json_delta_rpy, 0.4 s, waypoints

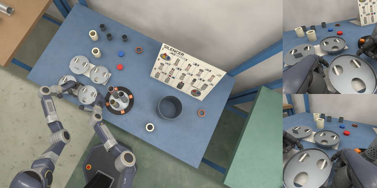R 518 291 28, 0 50 -87, 100 -1 0, 52, tips 15 1 124, 15 92 126, 6 44 74, -10 40 66, -21 39 59. L 519 422 29, -1 -50 -87, -100 1 0, 52, tips 15 -1 124, 15 -93 125, 6 -44 74, -10 -41 66, -21 -39 59. Base. Camera 494 -79 1260, 16 7 -98, 45 -89 1

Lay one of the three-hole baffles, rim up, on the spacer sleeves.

{"right": {"position": {"x": 0.7, "y": 8.5, "z": 1.0}, "rotation": {"roll": 0.1, "pitch": 0.0, "yaw": 0.0}, "thumb": {"thumb_x": 0.0, "thumb_y": 0.1, "thumb_z": 0.0}, "index": {"index_x": 0.0, "index_y": 0.1, "index_z": 0.0}, "middle": {"middle_x": 0.0, "middle_y": 0.1, "middle_z": -0.5}, "ring": {"ring_x": 0.0, "ring_y": 0.1, "ring_z": 0.2}, "little": {"little_x": -0.1, "little_y": 0.1, "little_z": -0.4}}, "left": {"position": {"x": 0.2, "y": -8.9, "z": 0.4}, "thumb": {"thumb_x": 0.0, "thumb_y": 0.2, "thumb_z": 0.0}, "index": {"index_x": 0.1, "index_y": 0.0, "index_z": 0.0}, "middle": {"middle_x": 0.0, "middle_y": -0.1, "middle_z": -0.5}, "ring": {"ring_x": 0.0, "ring_y": -0.1, "ring_z": -0.1}, "little": {"little_x": 0.3, "little_y": 0.0, "little_z": 0.0}}, "base": {"forward": 0.1, "left": -0.1, "turn_left": 0.0}}
